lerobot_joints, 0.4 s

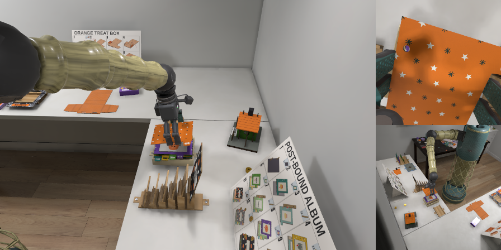R joints 105 32 45 74 106 58 77, 924 -325 1001, 11 -11 -99, -67 -74 1, 109. Torso joints 815. Base. Camera 525 -903 1603, 48 61 -63, 78 -63 -1
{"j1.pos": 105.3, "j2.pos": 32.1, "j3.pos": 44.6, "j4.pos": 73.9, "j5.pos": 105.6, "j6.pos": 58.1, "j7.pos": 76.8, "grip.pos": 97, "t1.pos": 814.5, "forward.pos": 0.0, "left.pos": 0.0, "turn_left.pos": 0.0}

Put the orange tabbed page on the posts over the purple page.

{"j1.pos": 95.8, "j2.pos": 28.0, "j3.pos": 50.4, "j4.pos": 60.4, "j5.pos": 115.4, "j6.pos": 62.1, "j7.pos": 65.7, "grip.pos": 89, "t1.pos": 814.6, "forward.pos": -0.1, "left.pos": 0.0, "turn_left.pos": 0.0}
